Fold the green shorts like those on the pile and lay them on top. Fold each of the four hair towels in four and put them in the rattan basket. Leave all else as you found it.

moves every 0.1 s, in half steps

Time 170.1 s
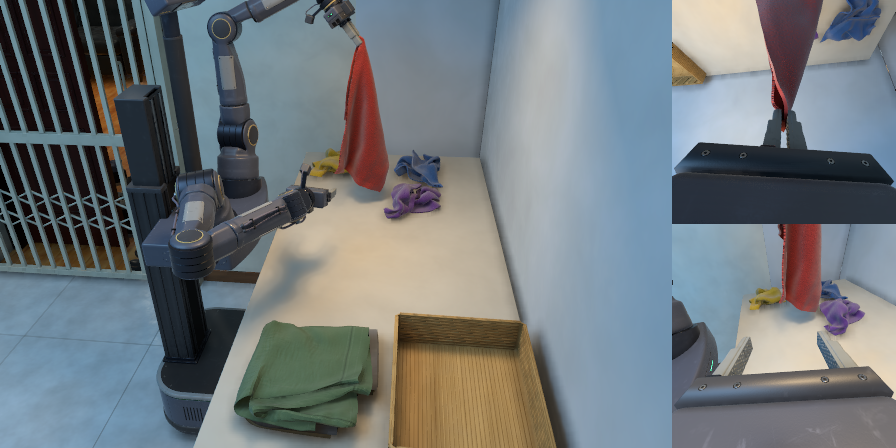C532 R485698621527528592596500472081e421677506 L518610689560577477536500593007e412599701

R503516580498502500491
R502516576498502500500 L496498500
R500516576498502500494
R500516576498502500500
R502516576498502500494
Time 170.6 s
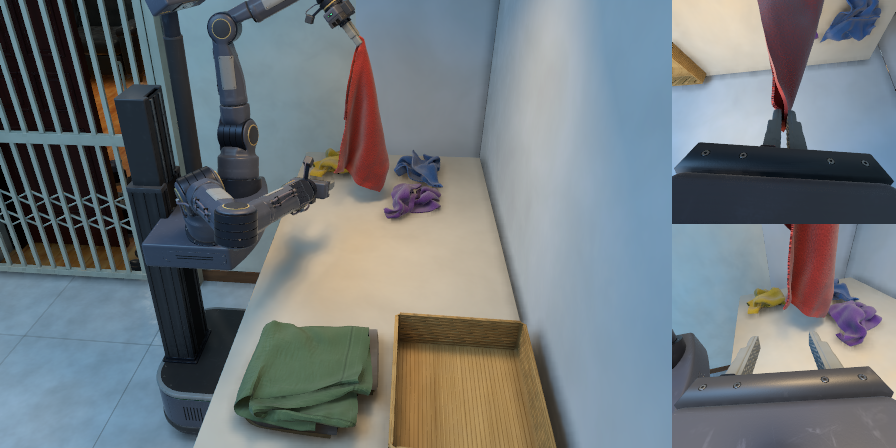C532 R486703642528529591596500471066e446664517 L518610689560577477536500593007e412599701

R502516576498504500500
R502514572
R499508546498502500500
R500502516
hold
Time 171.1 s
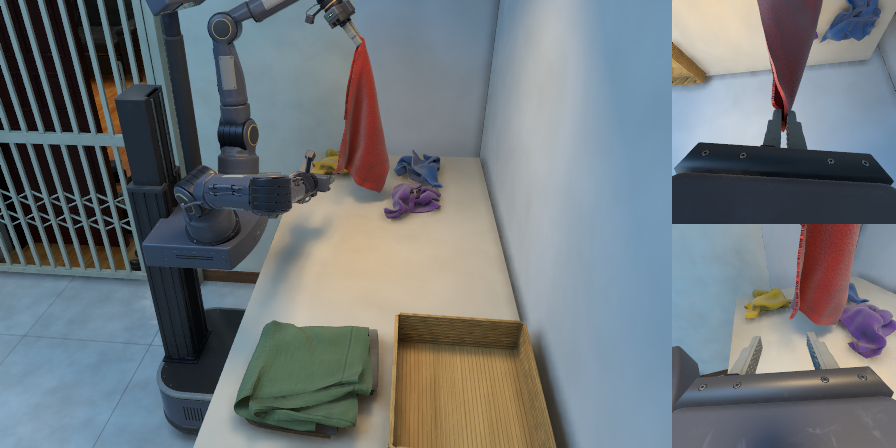C532 R487706656530531590595500469060e461655532 L518610689560577477536500593007e412599701

hold
hold
hold
hold
hold
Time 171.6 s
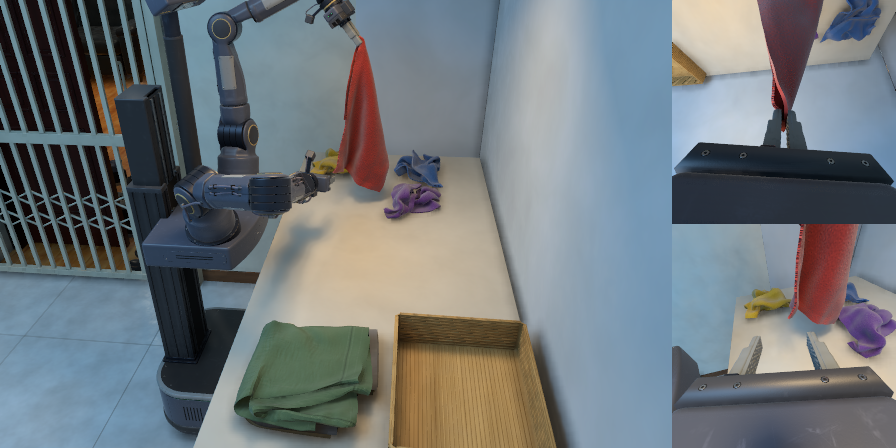C532 R487706655530531590595500469060e461655532 L518610689560577477536500593007e412599701

hold
hold
hold
hold
hold
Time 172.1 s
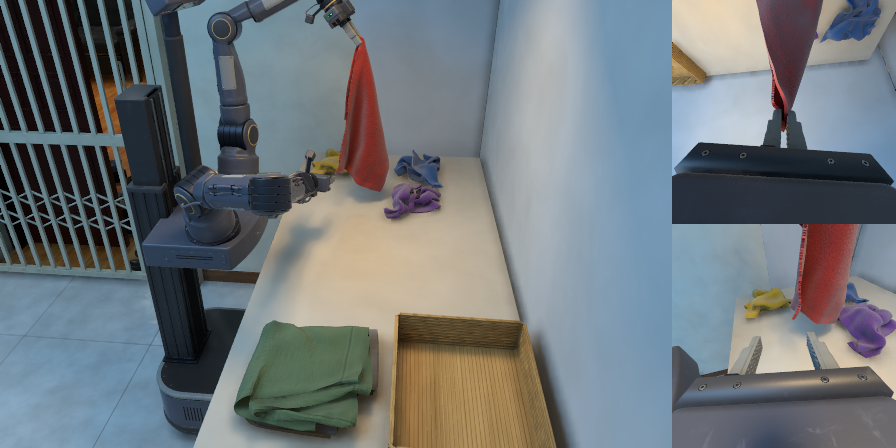C532 R487706655530531590595500469060e461655532 L518610689560577477536500593007e412599701

hold
hold
R500500504500500500495
R509498523500506500500
R519496544500512500490
R524494558500516500500
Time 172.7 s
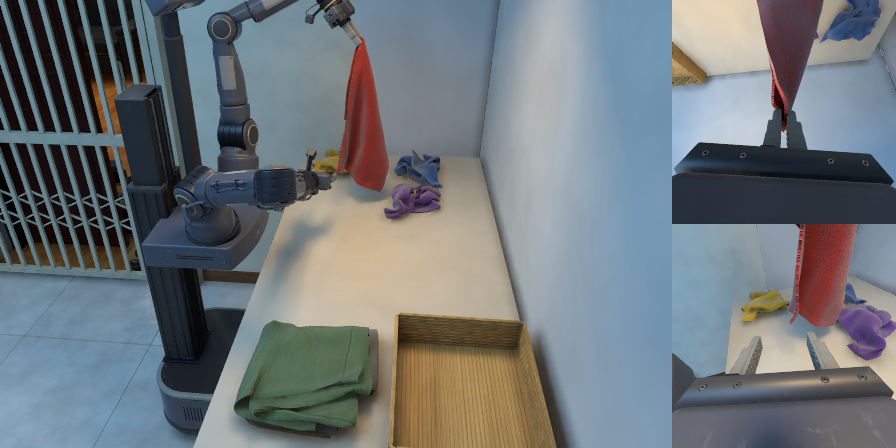C532 R489706660533531589594500465056e465651539 L518610689560577477536500593007e412599701

R529496559500516500489
R528496557500516500500
R526496555500516500500
R522502550
R519508540e523510546
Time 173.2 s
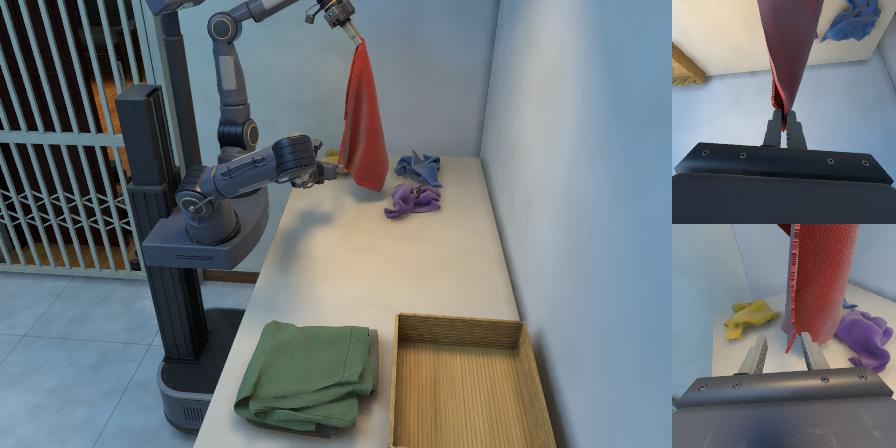C532 R497706674544531584589500454045e474644560 L518610689560577477536500593007e412599701

R518512536500502500500e522518536
R518512534e520518534
R516512536
R516512534
R510506521
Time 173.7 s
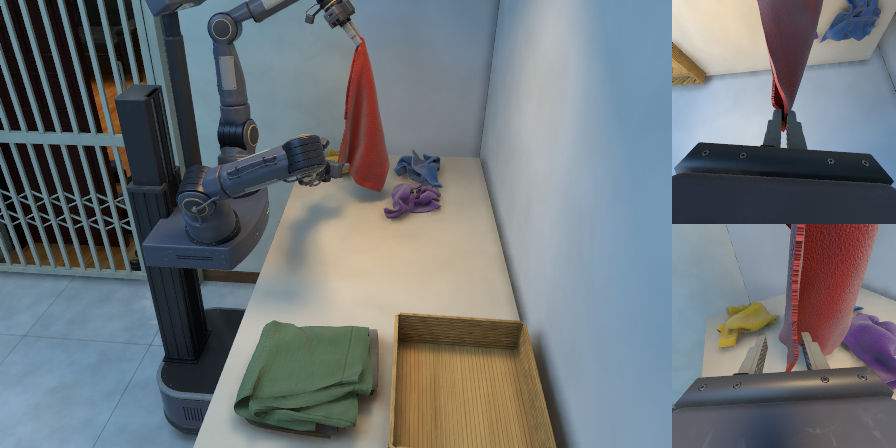C532 R502709684545531584588500453045e480648569 L518610689560577477536500593007e412599701

R503502506
hold
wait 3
R498496498
R498496496
hold
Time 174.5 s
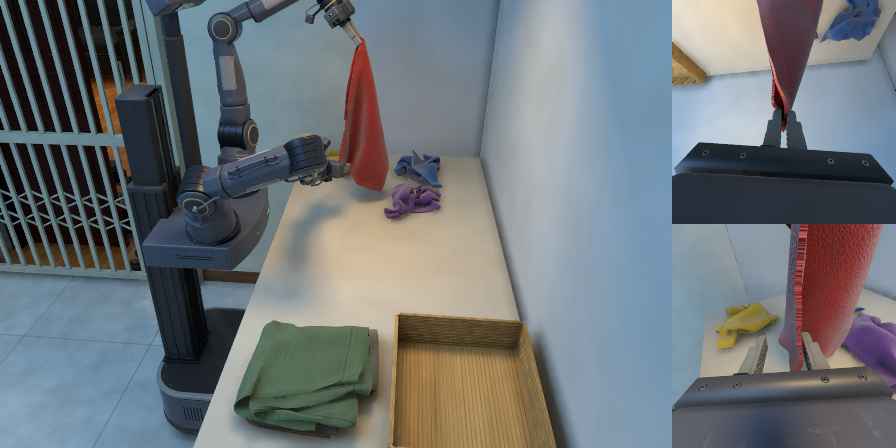C532 R502709685545531584588500453045e480648570 L518610689560577477536500593007e412599701

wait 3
R498498500500500500460
R498498500500500500460
R498498500500500498460
R498500498500500498461
hold
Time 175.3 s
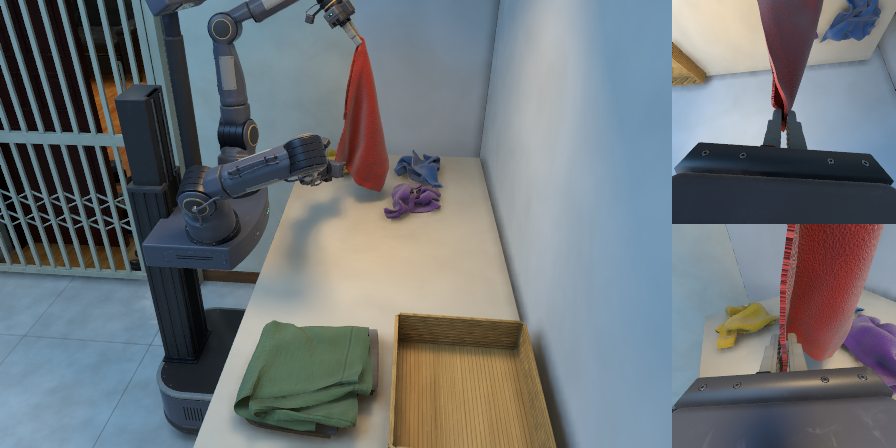C532 R502709685545531584588500453005e480648570 L518610689560577477536500593007e412599701

hold
R498498500
hold
hold
hold
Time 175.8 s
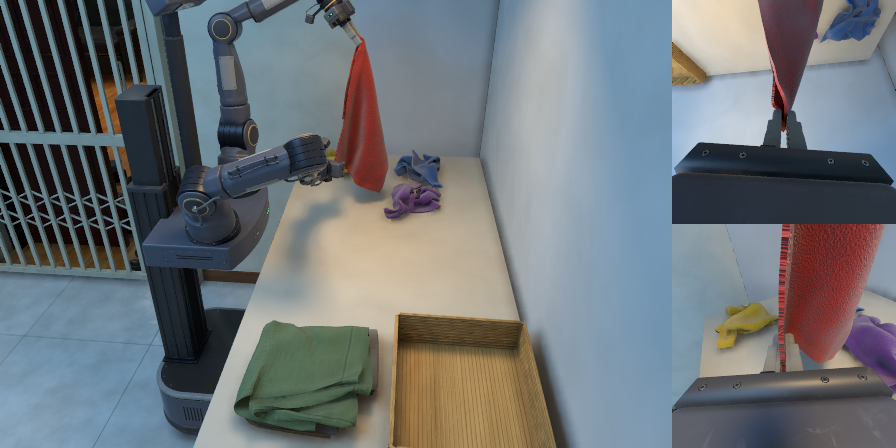C532 R502709685545531584588500453004e480648570 L518610689560577477536500593007e412599701

hold
hold
hold
hold
hold
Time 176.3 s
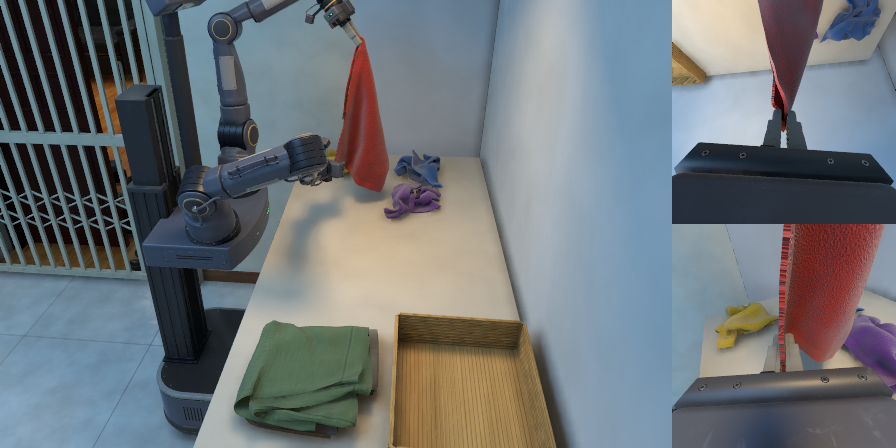C532 R502709685545531584588500453004e480648570 L518610689560577477536500593007e412599701

hold
hold
hold
hold
hold
R496490466496496502500 L494510499500512500500
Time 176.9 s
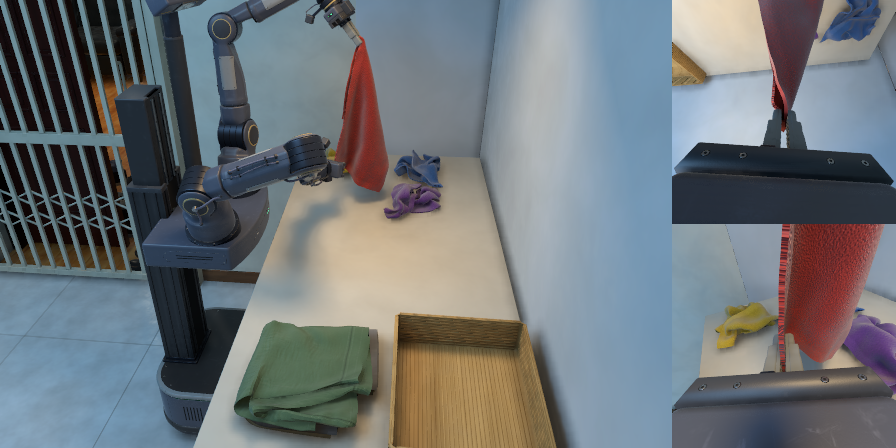C532 R502709684544531584588500453004e480648570 L518610689560577477536500593007e412599701

R493480432492492503500 L492520497500522500500
R493476414490490503500 L487526495500528502500
R491476418492490505500 L487526495502530502500
R493476418492490505500 L488526499502530502500
R493476416490490505500 L488526497500530502500
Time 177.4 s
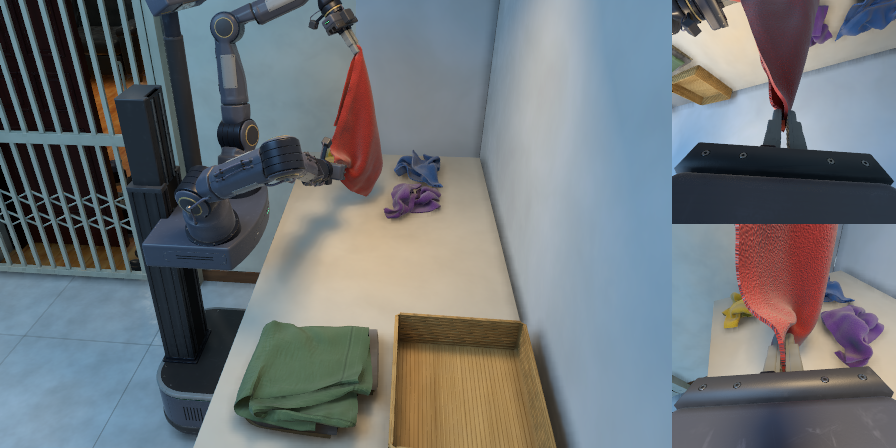C532 R501703663536539585592500461004e467641550 L516617689551578463559500581007e413600708

R491476417490490503500 L488526497500528502500
R491476417492490503500 L488526499502530502495
R493476418492488503500 L486526500502530502500
R493476420490488503500 L488528499500528500500
R495470422488490503500 L490532497500528500500
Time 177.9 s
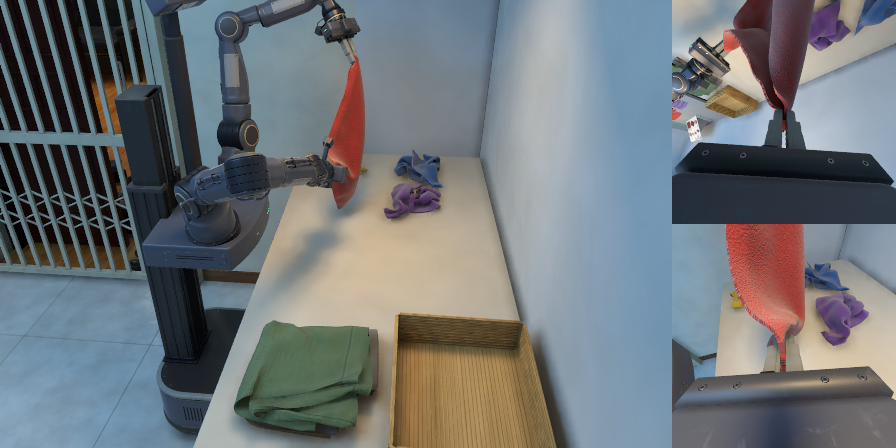C532 R499697642527547584595499469004e449642530 L513624688539579452577500563004e415602713

R494466426487492506500e434482467 L489534495502528502500
R496464430484492504500 L492536497502526502500
R497464432484492504500 L492536497502526500500
R496462428484492504500 L492538497502526500500
R496462428484492504500 L491538495502526502500
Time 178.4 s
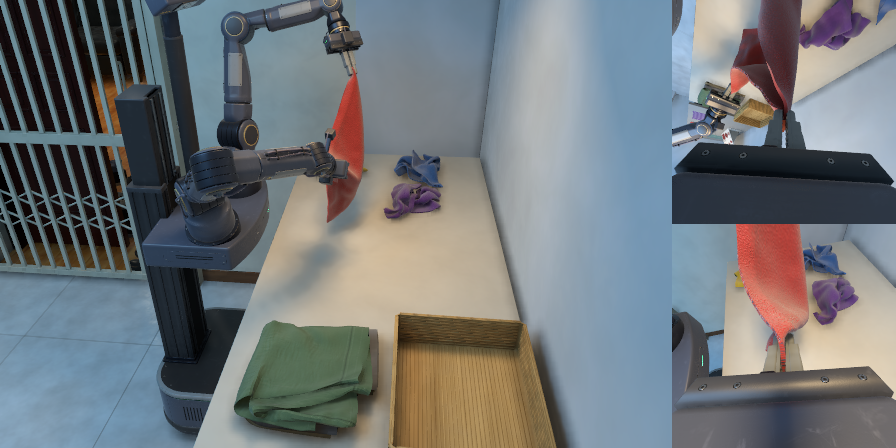C532 R498688623520560578597499475004e433636524 L512634687526580446590500543004e419603718

R496462428484490504500 L492536497502526502500
R496464430485490506500 L494536497502528500500
R496464430484492504500 L494536497502528500500
R496462430482492504500 L491540495502528500500
R495460436476492505500 L485550492502528500500
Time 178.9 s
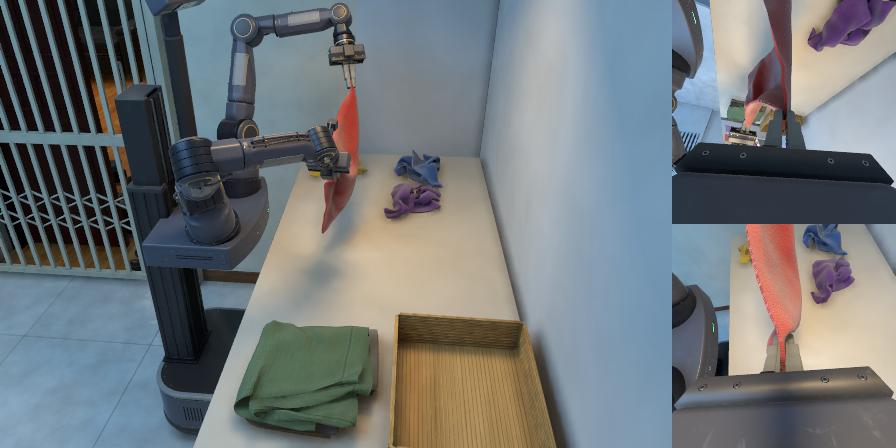C532 R497679604513571569598500482004e423631524 L510644686512581443598499521004e425607726

R494460444472492505500 L481562488502528500500
R492460449468492504500 L481572488502528502500e519518528
R492460449468494504500 L481572488502528500500e524522532
R494458448466494506500 L481572488500530500500e526524531
R493460453468494505500 L481566488500528500500e527520525
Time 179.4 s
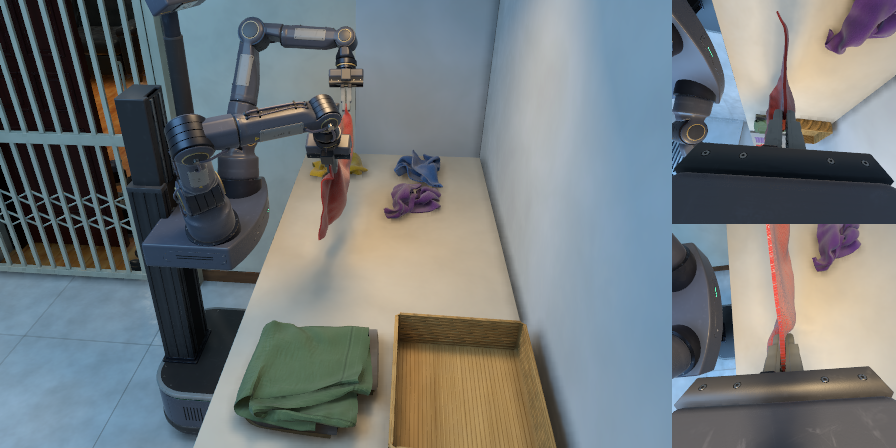C532 R496668591506588547599500488004e420621532 L506663682497581442600500495004e430611732

R495474470480496502500 L487542491502518500500e520514516
hold
R498498496500498500500
R498498500 L498496500500500500500
hold
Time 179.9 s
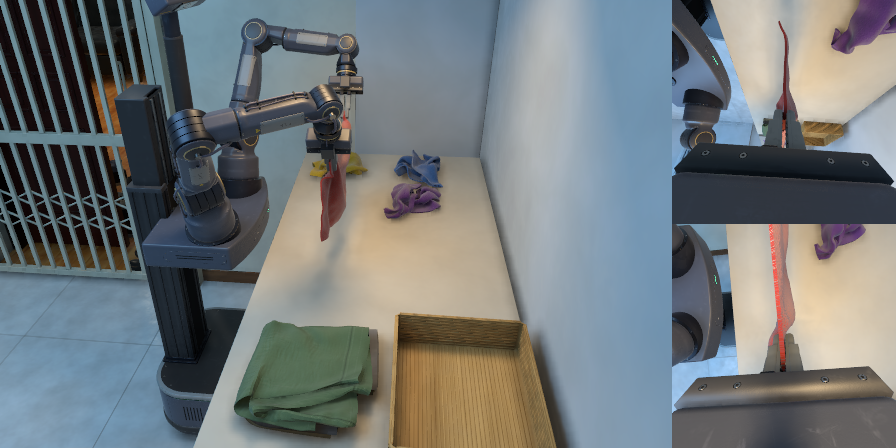C532 R496666588504591542599500490004e420620535 L505666681494582443599500490004e432613734

hold
hold
R498500500
hold
hold
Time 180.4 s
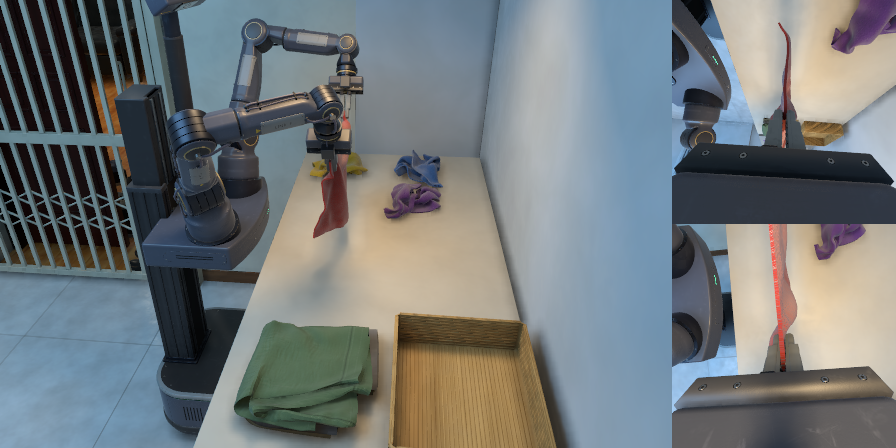C532 R496666588505591542599500490004e420620535 L505666681494582443599500490004e432613734

L498498500
hold
hold
hold
hold
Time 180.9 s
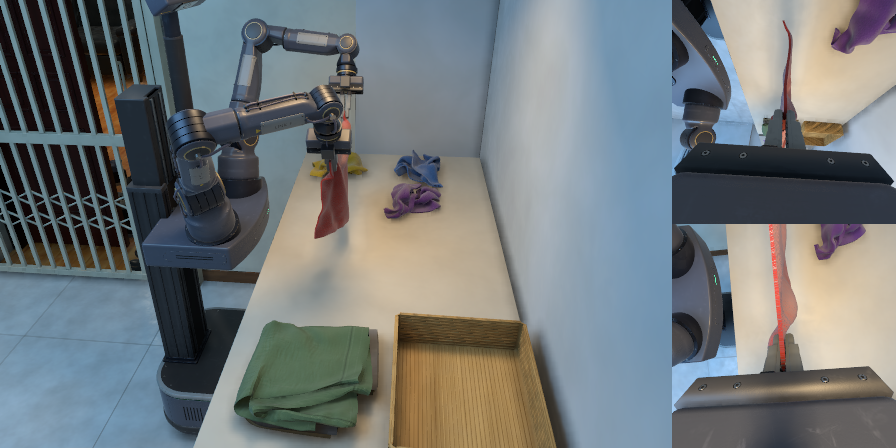C532 R496666588505591542599500490004e420620534 L505666681494582443599500490004e432613734

hold
hold
hold
hold
hold
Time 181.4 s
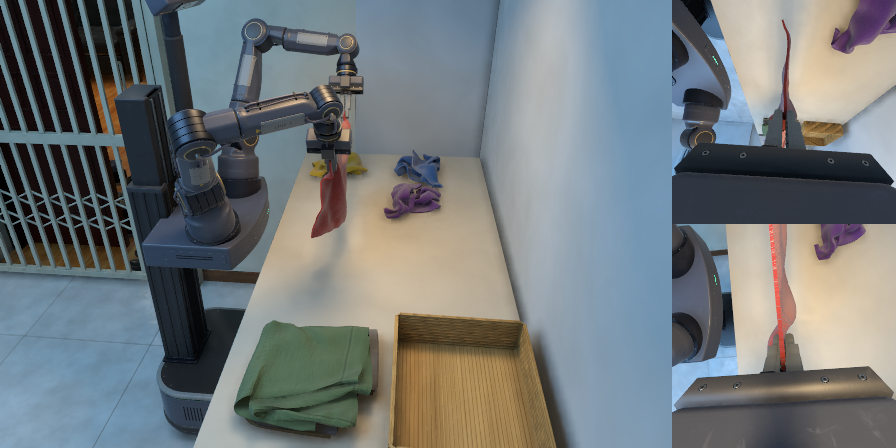C532 R496666588505591542599500490004e420620535 L505666681494582443599500490004e432613734

hold
hold
hold
hold
hold
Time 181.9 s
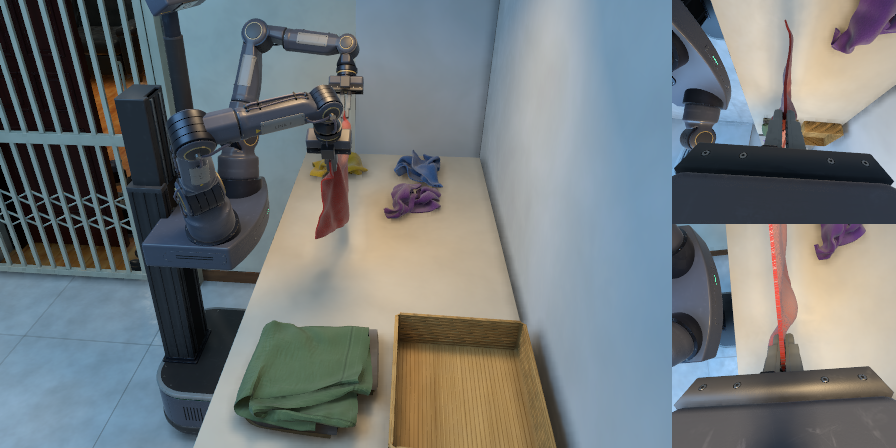C532 R496666588505591542599500490004e420620535 L505666681494582443599500490004e432613734

hold
hold
hold
hold
hold
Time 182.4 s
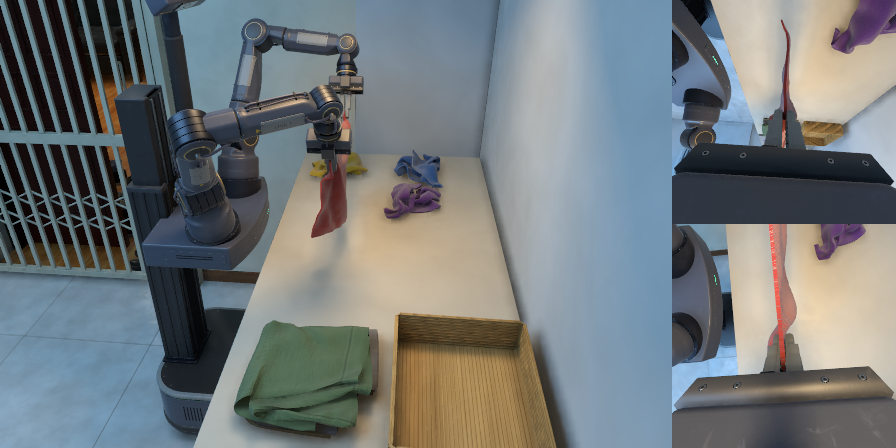C532 R496666588505591542599500490004e420620535 L505666681494582443599500490004e432613734

hold
hold
hold
hold
hold
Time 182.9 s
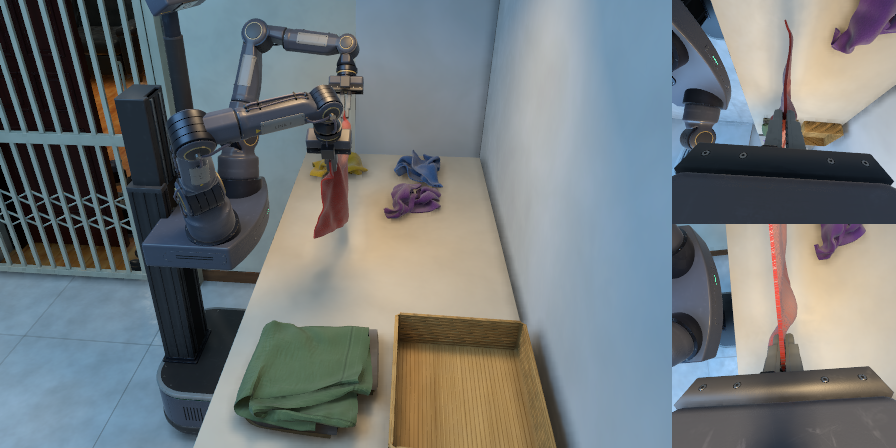C532 R496666588505591542599500490004e420620535 L505666681494582443599500490004e432613734

hold
hold
hold
hold
hold
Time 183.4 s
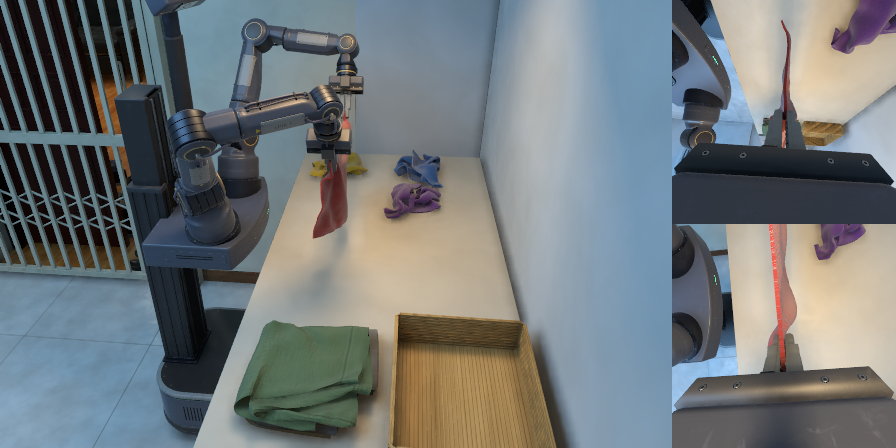C532 R496666588505591542599500490004e420620535 L505666681494582443599500490004e432613734

hold
hold
hold
hold
R477506494498500500500 L478506498
R457514491496500500500 L457514495
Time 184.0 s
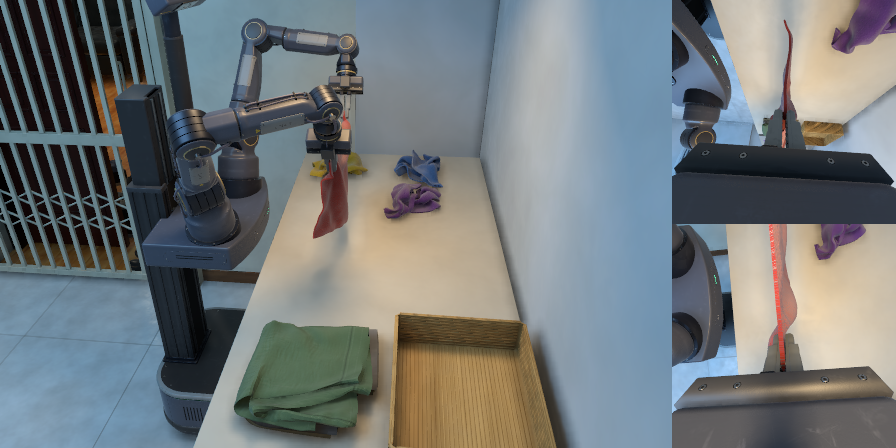C532 R495667588504591542599500490004e419619535 L504667681494582443599500490004e431612733

R444518486496500500500 L445518494
R446518486496500500500 L445518494
R448520488496500500500e445484516 L449520494
R451520489494498501500e451490511 L451520493
R461518492e466498504 L461520496
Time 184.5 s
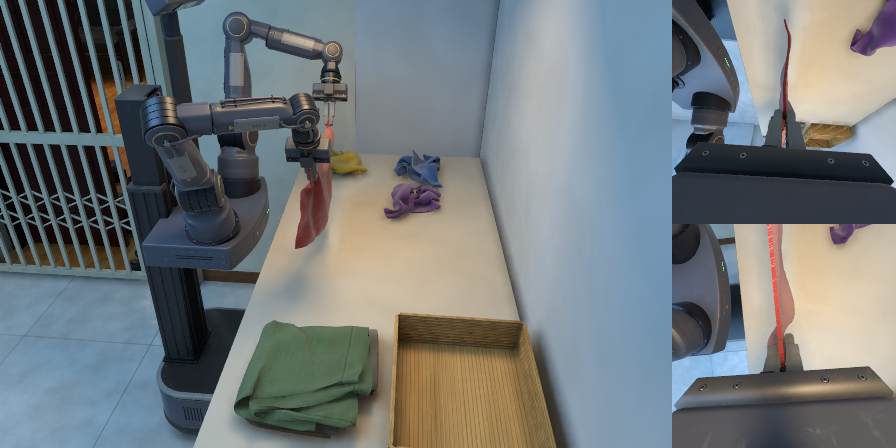C532 R481672585504593538599499490004e404614539 L491672679494582443599500490004e419603718

R472518499 L472518501
R476518503 L478518504
R478518502 L478518504
R478518500 L478520502
R480518500 L480520502
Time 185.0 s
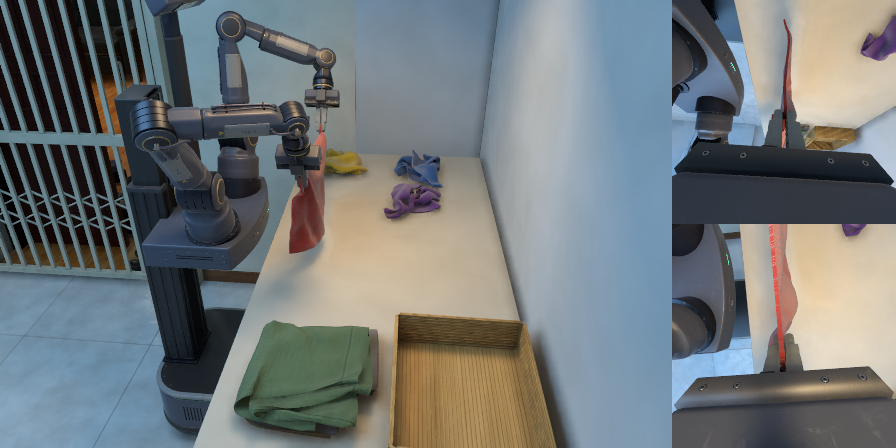C532 R475677585504593537599500490004e400616537 L485677679494582443599500490004e415601710

R494522501 L494522503
R510524501 L508524501
R520526500e520488514 L518528500
R520526498e521490510 L520528500
R518526498 L520526500
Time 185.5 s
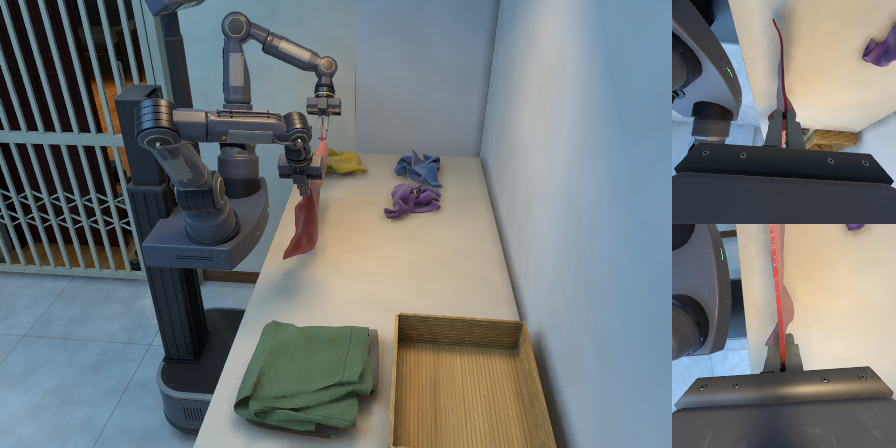C532 R478684585504593537600500490004e403615538 L487684679494582443599500490004e419604720

R518526498 L520524500
R524526497 L524526499e535536563
R532524496 L530526499
R536524496 L534526498
R536526494 L536526498
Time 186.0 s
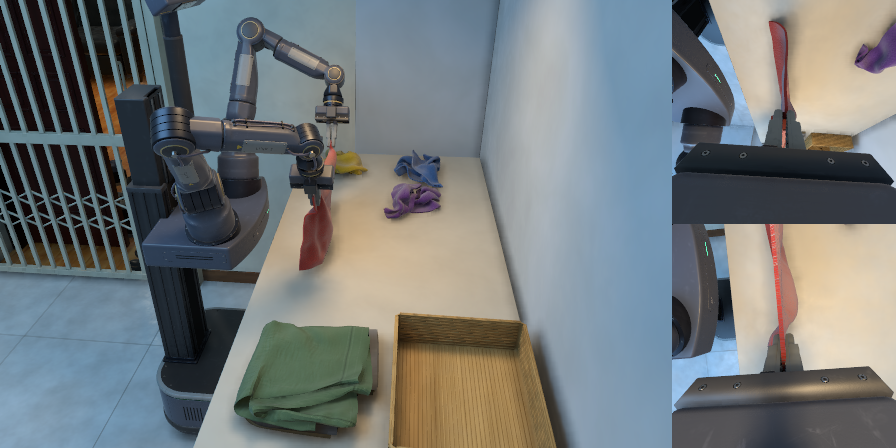C532 R485691584504593537600500490004e412619534 L494691679494582443599500490004e429613735

R534526496 L534526496
R532526496 L532526496
R534526496 L534526498
R534526494 L534526498
R536526496 L536528496
